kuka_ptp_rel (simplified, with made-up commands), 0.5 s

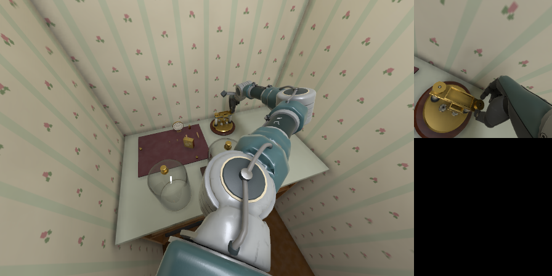R joints 99 116 -119 61 87 -35 16, 140 -826 141, -1 2 -100, 43 -90 -3, 16, tips 15 24 124, 16 66 125, 7 44 69, -10 42 62, -22 41 56. Torso joints 819. Base. Head -73 49. Camera 73 -83 698, 20 -63 -75, -95 -30 0

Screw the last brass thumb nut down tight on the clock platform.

PTP_REL {A1 0.15, A2 0.63, A3 -0.71, A4 1.03, A5 -0.44, A6 1.27, A7 0.90}
GRIP(15.5)
SET_thumb({thumb_x -1.1, thumb_y 1.3, thumb_z -0.3})
SET_index({index_x -0.9, index_y 1.7, index_z 0.0})
SET_middle({middle_x -0.7, middle_y -0.9, middle_z 5.8})
SET_ring({ring_x 0.0, ring_y -2.0, ring_z 3.9})
SET_little({little_x 0.6, little_y -1.1, little_z 4.0})
